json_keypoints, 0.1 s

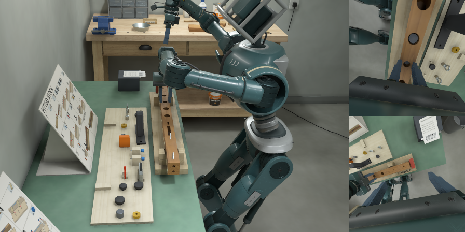R 352 -362 1165, 15 11 -98, -10 -99 -13, 110. L 370 -100 974, 1 -1 -100, 100 0 1, 27. Base. Camera 489 1491 1733, -9 -88 -47, -100 8 3
{"right": {"points": [334.4, -374.9, 1282.7, 358.6, -297.5, 1172.9, 345.4, -425.8, 1156.5]}, "left": {"points": [369.3, -99.2, 1094.1, 393.7, -100.0, 974.4, 347.1, -100.1, 973.9]}, "base": [0.0, 0.0, 0.000]}

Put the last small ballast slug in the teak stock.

{"right": {"points": [345.3, -353.6, 1270.8, 367.5, -296.3, 1158.4, 356.7, -384.9, 1147.1]}, "left": {"points": [369.2, -97.1, 1104.1, 393.7, -98.0, 984.4, 347.1, -98.1, 983.9]}, "base": [-0.1, 0.1, 0.000]}
